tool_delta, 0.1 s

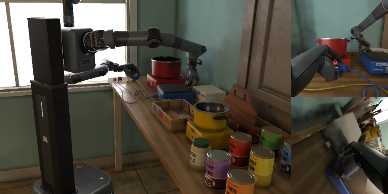R 277 506 1774, -39 92 5, 34 20 -92, 35, tips 16 21 123, 26 73 124, 6 72 124, -13 40 66. L -57 469 1904, 67 65 -37, -73 46 -51, 7, tips 8 -30 122, 25 -62 125, 6 -45 63, -14 -43 56. Base. Camera 574, 0 31 95, 100 -1 0

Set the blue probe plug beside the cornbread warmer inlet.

R489501505500500500501t500500500i500500500m500501500r500500500 L501500500500500500493t514463484i497535481m500500500r500500500 B500500500
